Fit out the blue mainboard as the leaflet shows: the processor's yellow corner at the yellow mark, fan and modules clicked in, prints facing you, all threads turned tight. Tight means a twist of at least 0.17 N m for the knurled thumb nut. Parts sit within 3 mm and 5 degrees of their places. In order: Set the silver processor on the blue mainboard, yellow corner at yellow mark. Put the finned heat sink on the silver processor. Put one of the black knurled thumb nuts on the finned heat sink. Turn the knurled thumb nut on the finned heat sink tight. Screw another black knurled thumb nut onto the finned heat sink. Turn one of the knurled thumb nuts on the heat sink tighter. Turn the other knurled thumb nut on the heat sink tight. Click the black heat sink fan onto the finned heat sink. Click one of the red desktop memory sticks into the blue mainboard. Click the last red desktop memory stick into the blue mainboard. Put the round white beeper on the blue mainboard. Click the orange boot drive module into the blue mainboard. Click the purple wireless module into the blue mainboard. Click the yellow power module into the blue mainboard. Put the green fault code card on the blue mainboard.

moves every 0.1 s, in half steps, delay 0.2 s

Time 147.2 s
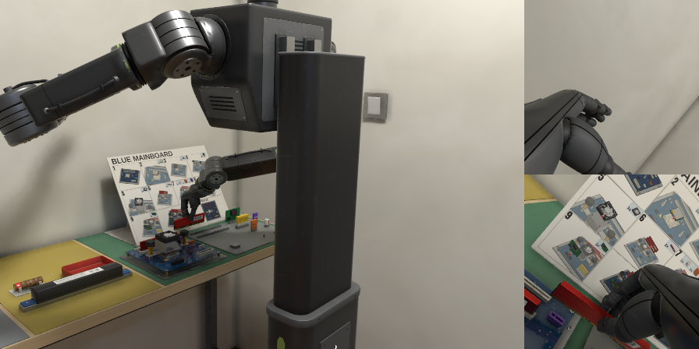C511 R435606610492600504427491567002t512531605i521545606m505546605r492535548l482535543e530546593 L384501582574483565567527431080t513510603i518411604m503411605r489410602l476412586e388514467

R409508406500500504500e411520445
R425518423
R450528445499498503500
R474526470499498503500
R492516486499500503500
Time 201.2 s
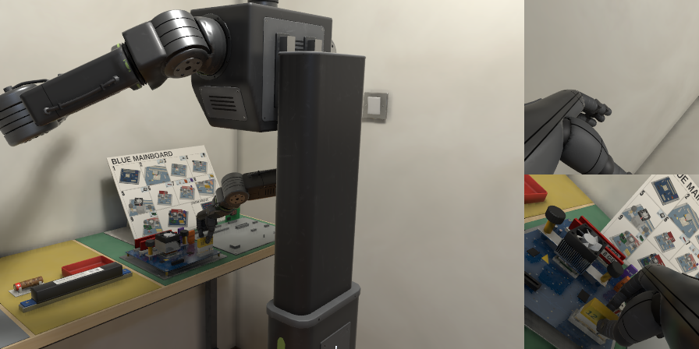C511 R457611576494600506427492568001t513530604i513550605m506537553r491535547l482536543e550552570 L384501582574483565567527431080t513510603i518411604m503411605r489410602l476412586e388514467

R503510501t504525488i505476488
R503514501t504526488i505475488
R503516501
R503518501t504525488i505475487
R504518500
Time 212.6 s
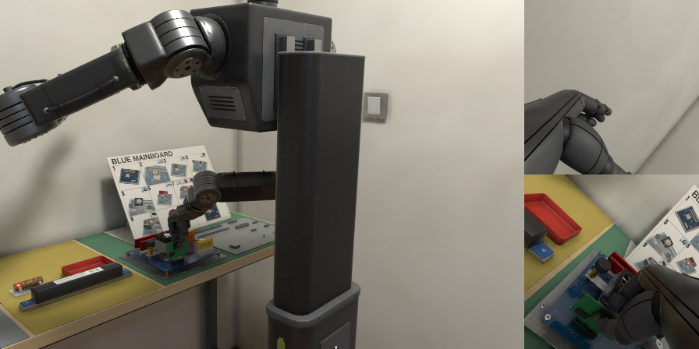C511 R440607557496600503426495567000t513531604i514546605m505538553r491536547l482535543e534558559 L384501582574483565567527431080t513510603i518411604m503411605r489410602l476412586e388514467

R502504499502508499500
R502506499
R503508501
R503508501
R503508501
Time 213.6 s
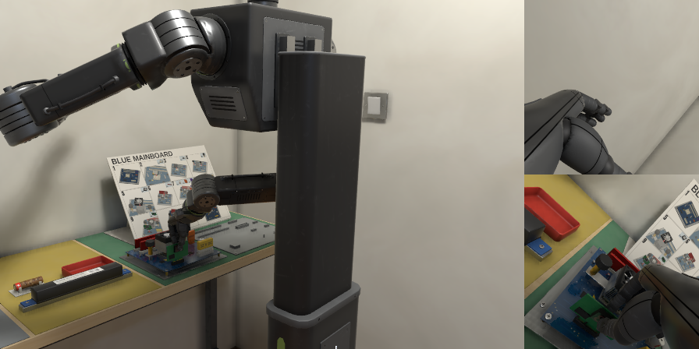C511 R440609557496600504428495570000t513531604i514546605m505538553r491536547l482535543e533558557 L384501582574483565567527431080t513510603i518411604m503411605r489410602l476412586e388514467

R502508499t503517493i503485493
R502510499
R504512498i500483492
R504514498
R504514498
R504514500
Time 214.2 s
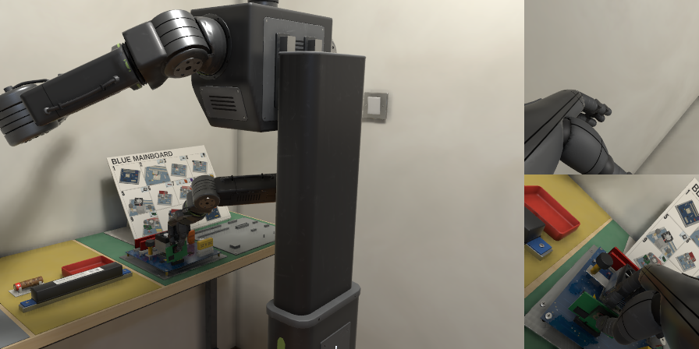C511 R440610557496600504429494570000t515533604i516547605m505538553r491536547l482535543e533558557 L385501582574483565567527431080t513510603i518411604m503411605r489410602l476412586e388514467

R504510500500500500500
Rt504515494i503484493
hold
hold
R503504501t502508497i502492497
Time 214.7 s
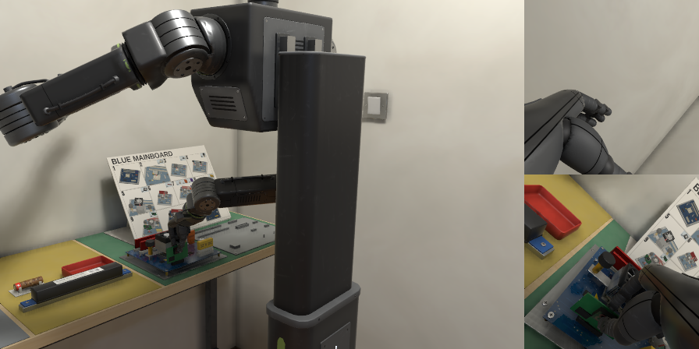C511 R440611557496600504428494570000t513533603i514547605m505538553r491536547l482535543e533558557 L384501582574483565567527431080t513510603i518411604m503411605r489410602l476412586e388514467

R503500501t499500500i500499500
Rt500499500i500501500
Rt500499500i499502500
Rt500498500i499502500
R503500501t500498500i499503500
Rt500498500
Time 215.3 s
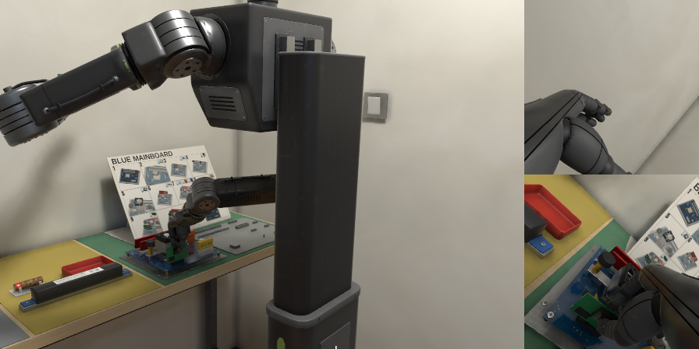C511 R440611557496600504428495570002t513530604i513549605m505538553r491536547l482535543e533558557 L384501582574483565567527431080t513510603i518411604m503411605r489410602l476412586e388514467

hold
R502488499t500495500i499505500m500499504r500500503l501498502
R502468499t500489501i500510500m500499503r500499503l501498503
R509444496505500507500t500484501i500515500m500499506r500498506l500499505
R521420493515500515500t500481500i500518500m500500504l500499503e538498488
R536408489524498525500t500484500i500516500m500500505r500500503e567494462
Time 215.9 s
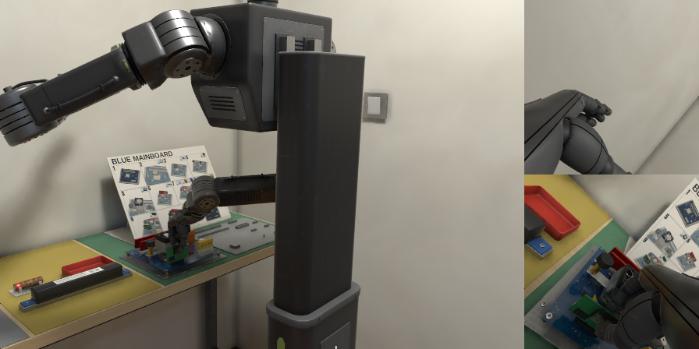C511 R440608557496600504428494570013t512522604i513557605m505537556r491535550l482533545e534558557 L384501582574483565567527431080t513510603i518411604m503411605r489410602l476412586e388514467

R552410484529498531500i500510500m500500504r500500502l500500501e586488447
R563420484532498534500l501500501e596480456
R568430481535498535500r500500502e594474477
R568442481535498535500l501500501e587470495
R567452480533498536500l500500501e579468505
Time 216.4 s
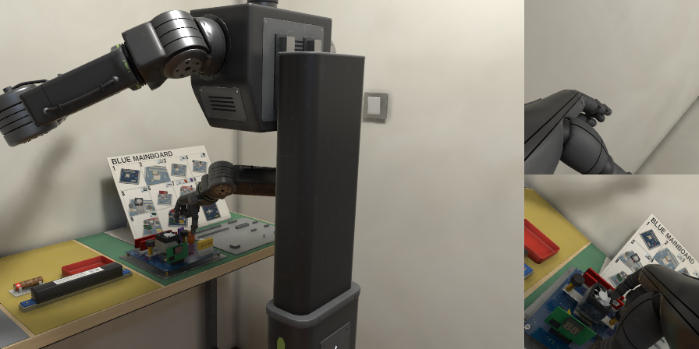C511 R448590555478595521431469566040t512504605i513576606m505536562r491534554l482533548e551555550 L384501582574483565567528431080t513510603i518411604m503411605r489410602l476412586e388514467

R566462480533498536500l500500501e566470513
R562472482533498536500
R552484484530498533500
R536494487522498525500
R520500491516498517500
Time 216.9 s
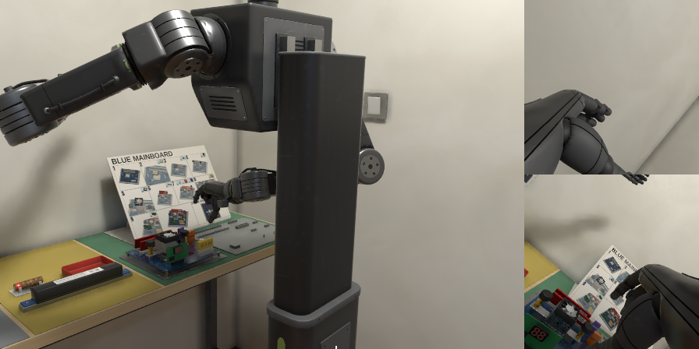C511 R461581552455579542442439554041t513503605i513576606m505536562r491534555l482533550e564549552 L384501582574483565567527431080t513510603i518411604m503411605r489410602l476412586e388514467

R511502495508498509500
hold
hold
hold
hold
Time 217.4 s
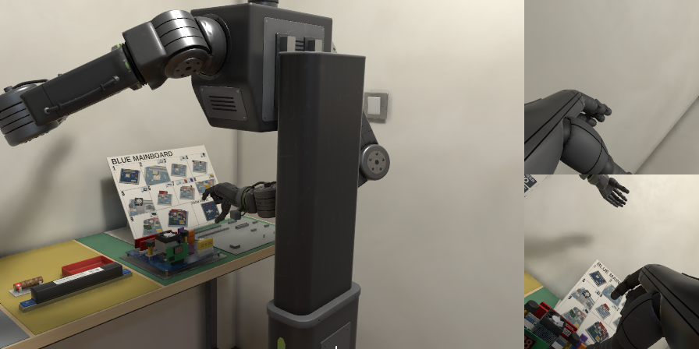C511 R464580551447570548448429547041t513503605i513576606m505536562r491534555l482533550e565548553 L384501582574483565567527431080t513510603i518411604m503411605r489410602l476412586e388514467

hold
hold
hold
hold
hold
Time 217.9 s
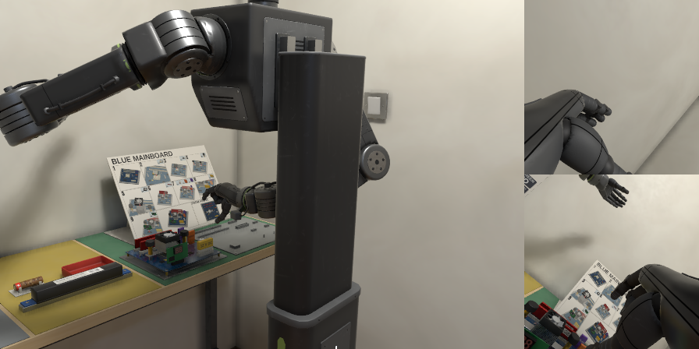C511 R464580551447570548448429547041t513503605i513576606m505536562r491534555l482533550e565548553 L384501582574483565567527431080t513510603i518411604m503411605r489410602l476412586e388514467

hold
hold
hold
hold
hold
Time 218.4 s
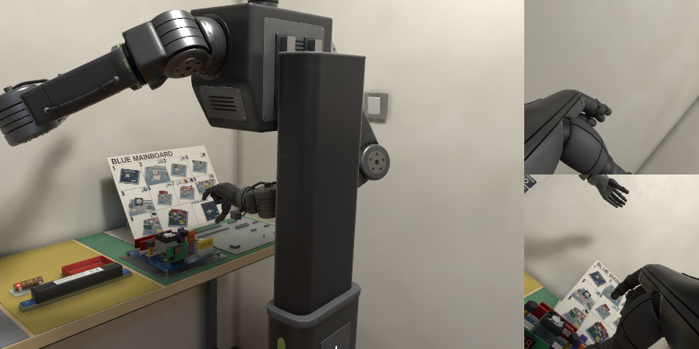C511 R464580551447570548448429547041t513503605i513576606m505536562r491534555l482533550e565548553 L384501582574483565567527431080t513510603i518411604m503411605r489410602l476412586e388514467

done
